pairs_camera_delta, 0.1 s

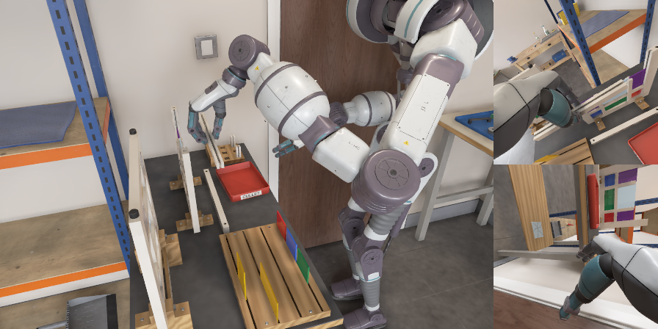R 189 -75 1615, -42 29 86, -78 37 -51, 119, tips 21 -14 152, 30 130 154, 6 130 154. L -104 -88 1032, 3 80 59, 97 -18 19, 13, tips 21 -45 155, 30 -78 156, 6 -78 156. Base. Camera 774, -4 -85 -53

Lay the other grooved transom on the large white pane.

R: position x=+0 y=+0 z=+0 rotation rx=-0.1 ry=-0.1 rz=+0.0 thumb thumb_x=+0 thumb_y=+0 thumb_z=+0 index index_x=+0 index_y=+0 index_z=+0 middle middle_x=+0 middle_y=+0 middle_z=+0 | L: position x=-36 y=-38 z=+23 rotation rx=+1.3 ry=+0.0 rz=+0.7 grip=-13 thumb thumb_x=+0 thumb_y=-30 thumb_z=-11 index index_x=+0 index_y=+17 index_z=-5 middle middle_x=+0 middle_y=+16 middle_z=-6 | base forward=+0 left=+0 turn_left=+0.0
